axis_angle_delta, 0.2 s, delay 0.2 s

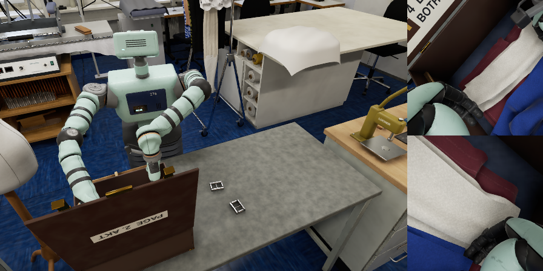R 586 -245 39, -68 4 -73, 72 -16 -68, 20, tips 13 23 104, 18 55 105, 3 56 105. L 533 -37 191, -47 -6 -88, -88 -10 47, 29, tips 13 -18 104, 18 -60 105, 3 -60 105. Base. Camera 1261 -24 935, -77 20 -61, 27 96 -2

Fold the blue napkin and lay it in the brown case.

right position: -1.3 0.0 0.2; rotation: 0.17 0.98 0.01 0.5; gripper: 2.0; thumb: 0.0 0.0 0.0; index: 0.0 0.0 0.0
left position: 0.0 0.0 0.0; gripper: 2.9; thumb: 0.1 0.0 0.0; index: 0.0 0.0 0.0; middle: 0.0 0.0 0.0
base: 0.0 0.0 0.0
